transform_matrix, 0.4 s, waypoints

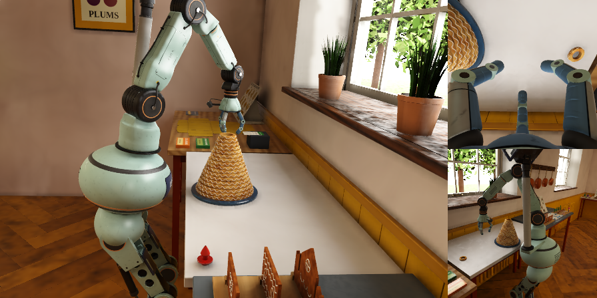R 321 251 984, -1 -1 -100, 50 86 -2, 68, tips 0 -42 146, 36 21 146, -36 21 146. Base. Camera 134 -1335 1359, 10 96 -28, 99 -9 5
matrix: -0.865 0.502 -0.011 0.321 0.502 0.865 -0.014 0.251 0.003 -0.018 -1.000 0.984; gripper: 0.068; thumb: 0.000 -0.042 0.146; index: 0.036 0.021 0.146; middle: -0.036 0.021 0.146
base: 0.000 0.000 0.000

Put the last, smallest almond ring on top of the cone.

matrix: -0.866 0.501 -0.009 0.336 0.501 0.866 -0.004 0.382 0.006 -0.008 -1.000 0.909
